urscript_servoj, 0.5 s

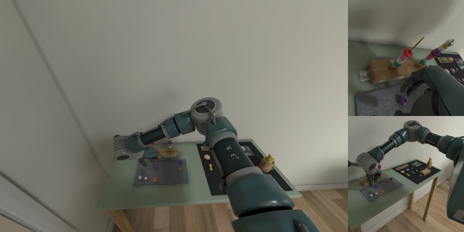R joints 99 18 -116 97 73 -96 143, 543 -65 53, 0 0 -100, 44 -90 0, 33, tips 15 23 125, 23 71 126, 6 71 126, -10 41 66, -21 39 60. Torso joints 628. Base. Camera 137 -36 572, 79 -32 -53, -38 -93 0
servoj([1.7363, 0.3192, -2.0179, 1.6894, 1.2814, -1.6777, 2.4933])
rq_move(167)
set_thumb([0.015, 0.023, 0.125])
set_index([0.023, 0.071, 0.126])
set_middle([0.006, 0.071, 0.126])
set_ring([-0.010, 0.041, 0.066])
set_little([-0.021, 0.039, 0.060])
set_torso([0.628])
set_base([0.000, 0.000, 0.0000])

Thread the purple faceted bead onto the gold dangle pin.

servoj([1.7160, 0.3516, -2.0385, 1.7163, 1.2542, -1.6675, 2.5097])
rq_move(178)
set_thumb([0.015, 0.025, 0.125])
set_index([0.023, 0.069, 0.126])
set_middle([0.006, 0.069, 0.126])
set_ring([-0.010, 0.040, 0.066])
set_base([0.000, 0.000, 0.0001])
